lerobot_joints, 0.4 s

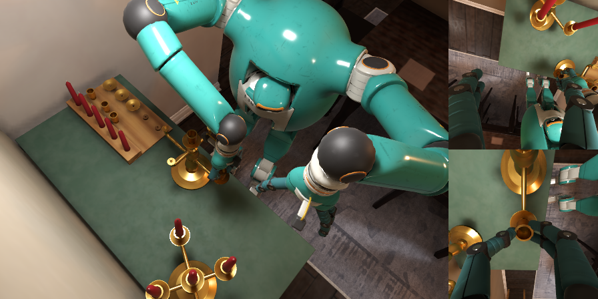R joints 127 36 -104 105 -69 62 92, 401 8 199, 0 0 -100, -99 13 0, 18, tips 0 -19 145, 12 16 146, -12 17 146. L joints 114 63 -61 84 -73 114 -37, 489 208 442, 0 0 -100, 0 -100 0, 126, tips 0 75 145, 12 -74 147, -12 -74 147. Torso joints 457. Base. Camera 746 138 1014, -44 -17 -88, -52 85 10
{"right_j1.pos": 126.7, "right_j2.pos": 36.4, "right_j3.pos": -104.4, "right_j4.pos": 104.8, "right_j5.pos": -69.3, "right_j6.pos": 62.3, "right_j7.pos": 92.0, "right_grip.pos": 14, "right_thumb_x.pos": 0.0, "right_thumb_y.pos": -18.7, "right_thumb_z.pos": 144.7, "right_index_x.pos": 11.5, "right_index_y.pos": 16.2, "right_index_z.pos": 146.3, "right_middle_x.pos": -11.5, "right_middle_y.pos": 16.7, "right_middle_z.pos": 146.2, "left_j1.pos": 114.3, "left_j2.pos": 62.8, "left_j3.pos": -60.7, "left_j4.pos": 84.0, "left_j5.pos": -72.9, "left_j6.pos": 114.3, "left_j7.pos": -37.3, "left_grip.pos": 100, "left_thumb_x.pos": 0.0, "left_thumb_y.pos": 75.1, "left_thumb_z.pos": 145.4, "left_index_x.pos": 11.5, "left_index_y.pos": -74.1, "left_index_z.pos": 146.5, "left_middle_x.pos": -11.5, "left_middle_y.pos": -74.1, "left_middle_z.pos": 146.5, "t1.pos": 457.1, "forward.pos": 0.0, "left.pos": 0.0, "turn_left.pos": 0.0}

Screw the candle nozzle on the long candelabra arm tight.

{"right_j1.pos": 126.5, "right_j2.pos": 36.4, "right_j3.pos": -104.2, "right_j4.pos": 104.8, "right_j5.pos": -69.5, "right_j6.pos": 62.4, "right_j7.pos": 90.9, "right_grip.pos": 19, "right_thumb_x.pos": 0.0, "right_thumb_y.pos": -22.3, "right_thumb_z.pos": 144.9, "right_index_x.pos": 11.5, "right_index_y.pos": 19.5, "right_index_z.pos": 146.6, "right_middle_x.pos": -11.5, "right_middle_y.pos": 19.8, "right_middle_z.pos": 146.4, "left_j1.pos": 114.3, "left_j2.pos": 62.8, "left_j3.pos": -60.7, "left_j4.pos": 84.0, "left_j5.pos": -72.9, "left_j6.pos": 114.3, "left_j7.pos": -37.3, "left_grip.pos": 100, "left_thumb_x.pos": 0.0, "left_thumb_y.pos": 75.2, "left_thumb_z.pos": 145.4, "left_index_x.pos": 11.5, "left_index_y.pos": -74.1, "left_index_z.pos": 146.5, "left_middle_x.pos": -11.5, "left_middle_y.pos": -74.1, "left_middle_z.pos": 146.5, "t1.pos": 457.1, "forward.pos": 0.1, "left.pos": -0.1, "turn_left.pos": 0.0}
